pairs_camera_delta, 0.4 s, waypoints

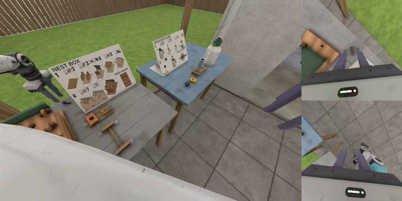R 340 43 267, 0 62 78, 2 78 -62, 40. L -599 -18 651, 0 62 78, -7 -78 62, 38. Base. Head 17 52. Camera 564, 0 -62 -78

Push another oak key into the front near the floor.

R: position x=+0 y=+0 z=+0 | L: position x=+0 y=+26 z=+32 rotation rx=+0.0 ry=-0.3 rz=-0.4 | base forward=+0 left=+0 turn_left=+0.0 | head pan=-0.1 tilt=+0.0
